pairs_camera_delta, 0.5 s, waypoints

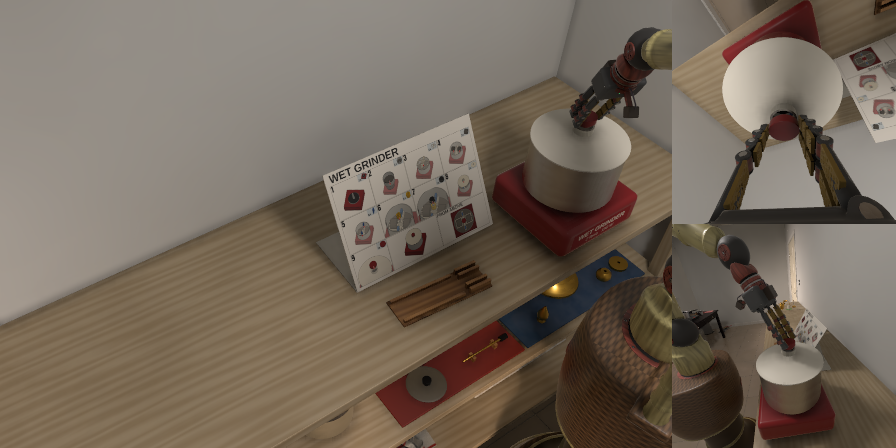R 585 -254 1659, -8 31 95, -98 14 -12, 47. Base. Camera 1360, -1 -69 -73

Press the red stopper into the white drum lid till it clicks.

position x=+0 y=+5 z=+4 grip=-9 | base forward=+0 left=+0 turn_left=+0.0
